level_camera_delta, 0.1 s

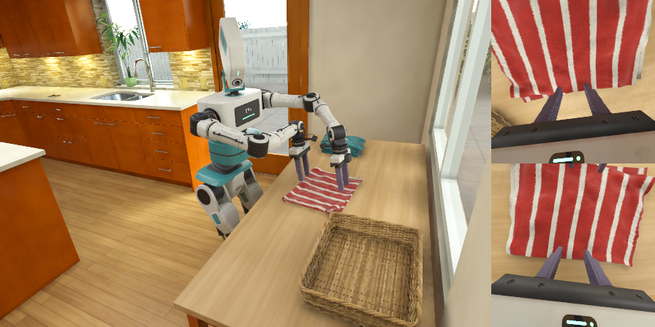R 243 724 1364, 14 98 -11, -61 0 -79, 55. L 406 723 1238, 13 98 -11, 61 1 79, 55. Base. Camera 1558, -3 42 91, 100 8 0

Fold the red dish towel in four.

R500508500 L500509500 B500500500
